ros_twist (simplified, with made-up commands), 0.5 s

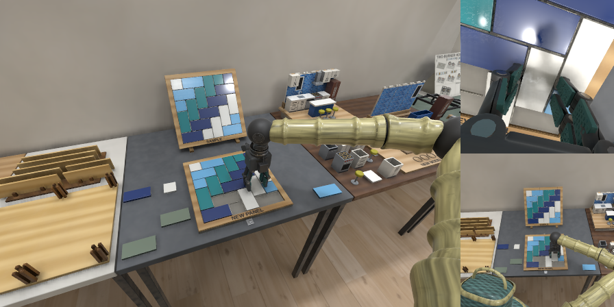R 659 -230 39, -1 0 -100, 11 -99 0, 56. Base. Camera 134 -19 631, 76 -16 -63, -21 -98 0

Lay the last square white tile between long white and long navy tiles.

twist: {linear: {x: 0.002, y: 0.011, z: 0.029}, angular: {x: -0.01, y: 0.00, z: 0.23}}
gripper: {position: 0.056}
cmd_vel: {linear: {x: 0.000, y: 0.000}, angular: {z: 0.000}}
